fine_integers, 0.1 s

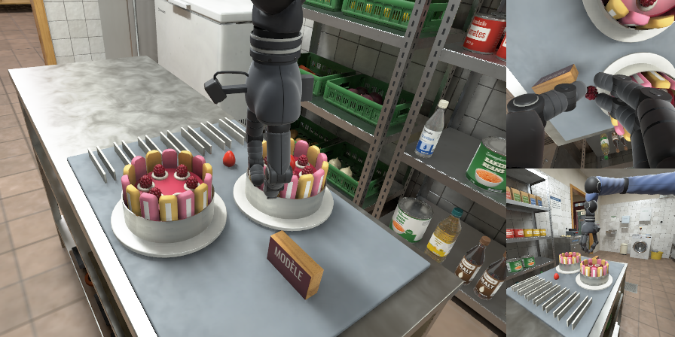R 692 -154 136, 6 -5 -100, 55 84 -1, 9, tips 0 -16 176, 15 13 177, -15 18 178. Base. Camera 370 -438 434, 59 59 -55, 74 -66 9
69173,-15442,13649,8733,29453,-526,947,0,-1649,17630,1517,1323,17652,-1517,1773,17820,0,0,0

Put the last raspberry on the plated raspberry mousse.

65908,-11691,14023,12712,27896,-1022,0,0,-1255,17453,1517,1292,17639,-1517,1189,17632,-2,1,-2
